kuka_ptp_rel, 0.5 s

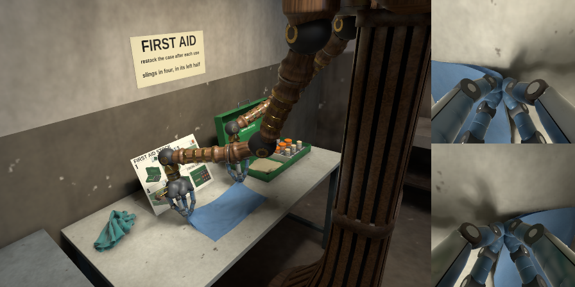R joints 36 47 -110 79 62 -69 -74, 523 -67 855, -20 10 -97, -60 77 20, 0, tips 0 -8 180, 11 1 181, 2 11 179, -11 0 180. L joints -30 21 58 72 -20 -97 -166, 568 325 857, -23 -5 -97, 76 62 -21, 1, tips 0 10 180, 11 0 181, 3 -11 179, -10 1 179. Torso joints 650. Base. Camera -231 1122 1678, 56 -73 -40, -81 -59 -5

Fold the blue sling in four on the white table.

R: PTP_REL {A1 -4.79, A2 -0.84, A3 3.67, A4 -9.12, A5 3.20, A6 1.37, A7 -5.44}
L: PTP_REL {A1 5.26, A2 5.35, A3 -0.36, A4 -10.10, A5 -5.18, A6 5.42, A7 -0.44}
L: GRIP(0.0)
